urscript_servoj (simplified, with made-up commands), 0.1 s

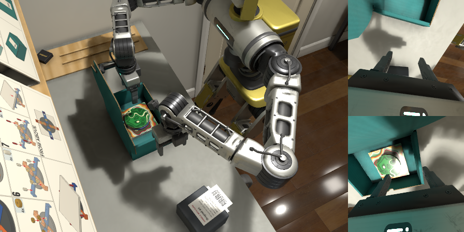R joints 80 29 -80 103 81 -96 72, 421 -79 118, 1 0 -100, 2 -100 0, 85. L joints 88 55 -85 118 91 -94 -24, 388 207 151, 1 0 -100, -100 -5 -1, 70. Torso joints 389. Base. Camera 606 642 1037, -26 -50 -83, -90 43 2
right: servoj([1.3879, 0.5002, -1.4025, 1.8004, 1.4198, -1.6796, 1.2605])
right: rq_move(57)
left: servoj([1.5440, 0.9543, -1.4790, 2.0528, 1.5847, -1.6370, -0.4252])
left: rq_move(92)
set_torso([0.389])
set_base([0.000, 0.000, 0.0000])

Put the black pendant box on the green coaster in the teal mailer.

right: servoj([1.3830, 0.6849, -1.3832, 1.9390, 1.3871, -1.6996, 1.3698])
left: servoj([1.5446, 0.9537, -1.4790, 2.0527, 1.5846, -1.6380, -0.4246])
set_base([0.000, 0.000, 0.0002])
